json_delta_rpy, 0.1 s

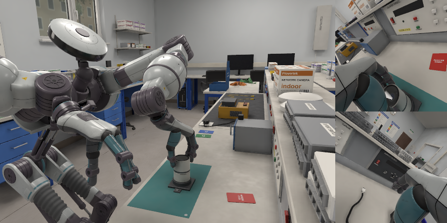R 585 -484 193, 28 -16 -95, 91 -28 31, 119, tips 21 -14 152, 30 130 154, 6 130 154. L 647 -130 97, 0 0 -100, -51 -86 0, 51, tips 22 -21 153, 34 -92 154, 9 -92 154. Base. Camera 877 -919 458, -32 92 -22, 94 33 -2

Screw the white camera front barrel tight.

{"left": {"position": {"x": 0.0, "y": -0.4, "z": 0.4}, "rotation": {"roll": -0.2, "pitch": -0.3, "yaw": -11.3}, "grip": 0.30, "thumb": {"thumb_x": -0.2, "thumb_y": -1.0, "thumb_z": 0.1}, "index": {"index_x": 0.2, "index_y": 2.0, "index_z": 0.5}, "middle": {"middle_x": 0.0, "middle_y": 1.7, "middle_z": 0.5}}}
